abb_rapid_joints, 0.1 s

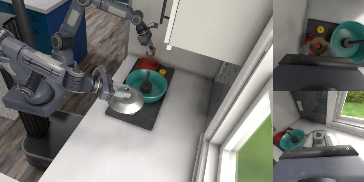R joints -1 7 -12 92 49 32 103, 592 -274 296, 85 38 -37, 41 -91 0, 37. L joints -24 29 -31 76 -2 47 173, 630 248 166, 51 -3 -86, -5 -100 0, 53. Torso joints 495. Base. Camera 705 -914 955, -8 70 -71, 97 21 10
T_ROB_R: MoveAbsJ [-1.0,6.5,-12.3,91.7,48.8,32.5,103.3], vmax, fine, tool0;
T_ROB_R: g_MoveTo 37.0;
T_ROB_L: MoveAbsJ [-23.7,29.0,-30.9,75.6,-1.8,47.3,172.6], vmax, fine, tool0;
T_ROB_L: g_MoveTo 53.4;
Set_torso [495.3];
Set_base [0.0,0.0,0.0];

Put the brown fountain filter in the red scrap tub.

T_ROB_R: MoveAbsJ [-0.9,6.5,-12.2,91.8,48.9,32.4,103.2], vmax, fine, tool0;
T_ROB_R: g_MoveTo 27.0;
T_ROB_L: MoveAbsJ [-24.4,31.8,-37.2,81.6,4.6,39.2,169.1], vmax, fine, tool0;
T_ROB_L: g_MoveTo 48.3;
Set_base [0.1,0.1,0.0];
